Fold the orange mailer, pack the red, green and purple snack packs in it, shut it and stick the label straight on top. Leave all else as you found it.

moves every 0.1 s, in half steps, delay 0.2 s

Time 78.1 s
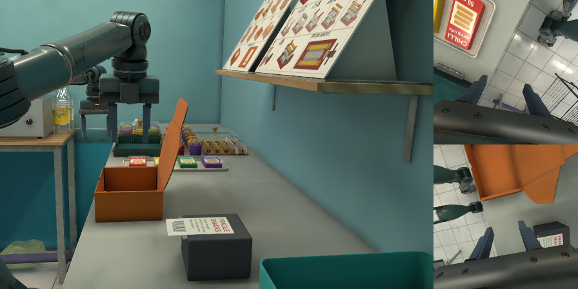C511 R457542457498599514598500518050e425514386 L397569607500600500410500457072e323520617

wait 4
B501502496
B503505483
R499500502 B506510464
B510515448
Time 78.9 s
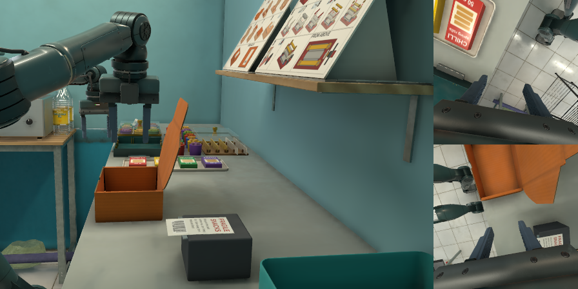C511 R457542456498599514598500518050e424514385 L398569607500600500409500458072e326520619

R500500500 B512518438
B513518437
B511516442
B509513453
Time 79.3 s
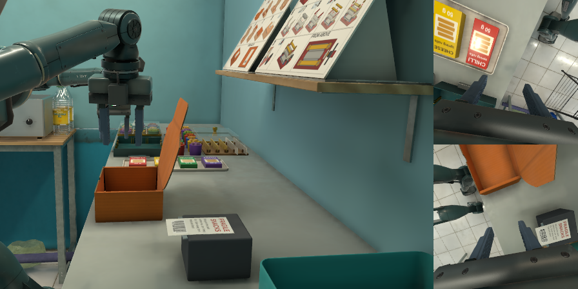C511 R455542447500599514600500505050e414514381 L417569604500600500404500470072e344520624

B506508470
hold
hold
hold
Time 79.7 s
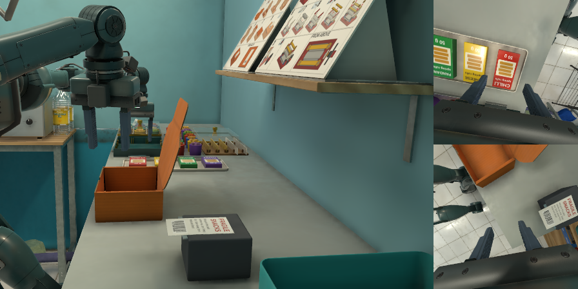C511 R452542437502599514600500491050e402514378 L436569597500600500401500484072e368520628

hold
hold
L499524502
L497546503
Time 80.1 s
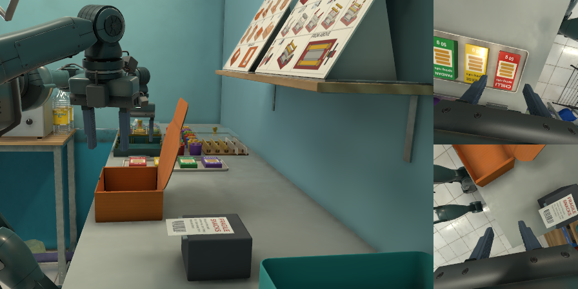C511 R452542437501599514600500491050e402514378 L436569597500600500401500484072e367520628

L496558507500498500500
L496556505
L497550503
L500544500
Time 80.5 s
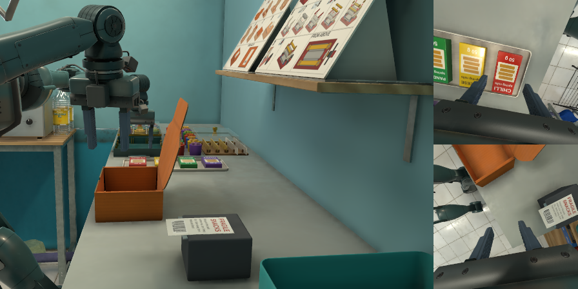C511 R452542437502599514600500491050e402514378 L435578598500600500401500483072e366521628

L500538500
L500532500
L500520500
L500510500
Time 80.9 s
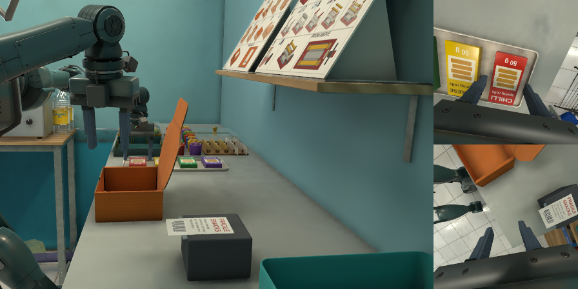C511 R452542437502599514600500491050e402514378 L435587599500600500401500483072e366520628

hold
hold
L500500500500500500497
hold
